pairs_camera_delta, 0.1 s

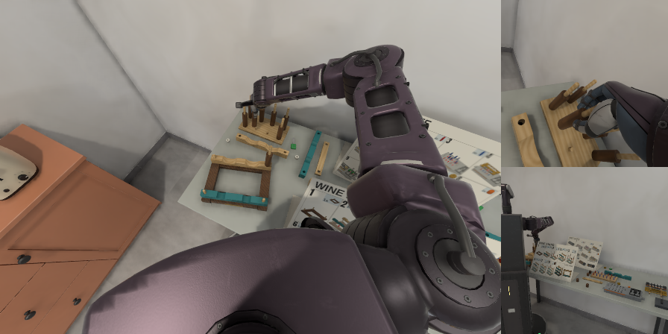R 18 -223 693, 0 46 89, -10 -89 45, 17, tips 13 25 104, 20 54 105, 5 55 105, -8 34 48, -18 34 43. Base. Camera 643, 0 -45 -89

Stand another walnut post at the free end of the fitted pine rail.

position x=-30 y=+12 z=-46 rotation rx=-0.1 ry=-2.5 rz=-4.9 grip=-14 thumb thumb_x=+2 thumb_y=+17 thumb_z=-6 index index_x=-2 index_y=-9 index_z=-3 middle middle_x=+0 middle_y=-9 middle_z=-3 ring ring_x=+0 ring_y=+0 ring_z=+0 little little_x=+0 little_y=+0 little_z=+0 | base forward=+0 left=+0 turn_left=+0.0
